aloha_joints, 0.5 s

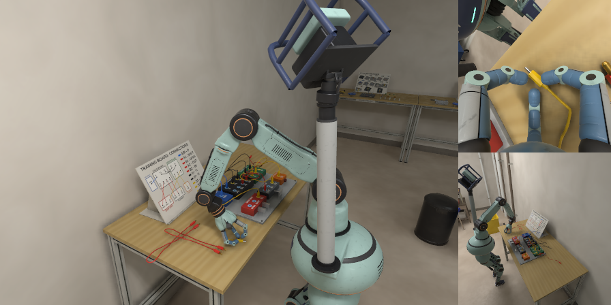R joints -20 44 109 -3 56 2, 283 111 833, -54 -20 -81, 76 28 -58, 22, tips 0 -19 133, 16 9 133, -17 9 133. Torso joints 290. Base. Camera -208 976 1661, 49 -78 -39, -85 -53 0
[-0.344, 0.763, 1.906, -0.047, 0.979, 0.043, 0.15, 0.000, -0.019, 0.133, 0.016, 0.009, 0.133, -0.017, 0.009, 0.133, 0.290, 0.000, 0.000, 0.000]

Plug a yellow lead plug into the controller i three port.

[-0.341, 0.778, 1.912, -0.043, 0.955, 0.040, 0.14, 0.000, -0.016, 0.133, 0.014, 0.008, 0.133, -0.015, 0.008, 0.133, 0.290, 0.000, 0.000, 0.000]
